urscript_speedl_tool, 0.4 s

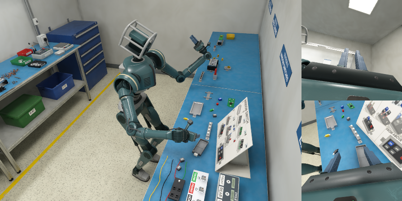R 198 972 965, 50 59 64, 82 -7 -58, 72. L 307 664 1798, -63 -72 28, 39 1 92, 21. Base. Camera 1101, -4 59 81, 100 6 0

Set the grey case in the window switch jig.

speedl(in_tool([-0.118, 0.099, 0.079, 0.12, -0.26, 0.08]), a=5) # right
rq_move(88) # right
speedl(in_tool([0.013, -0.043, -0.032, 0.68, 0.16, 0.05]), a=5) # left
rq_move(206) # left
set_base([0.000, 0.000, 0.000])
